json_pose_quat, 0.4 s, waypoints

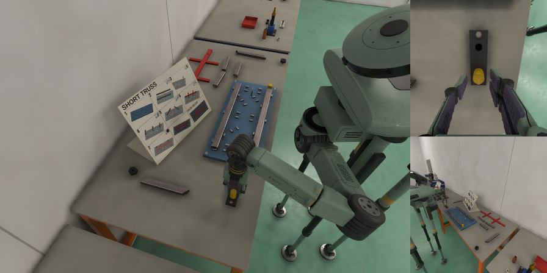R 536 156 71, 0 0 -100, -94 33 0, 44. Base. Camera 651 625 919, -1 -65 -76, -100 2 0
{"arm": {"position": [0.536, 0.156, 0.071], "rotation": [0.001, 0.578, -0.816, 0.001], "gripper": 0.044}, "base": [0.000, 0.000, 0.000]}

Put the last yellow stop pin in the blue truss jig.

{"arm": {"position": [0.536, 0.156, 0.057], "rotation": [0.000, 0.579, -0.815, -0.001], "gripper": 0.014}}
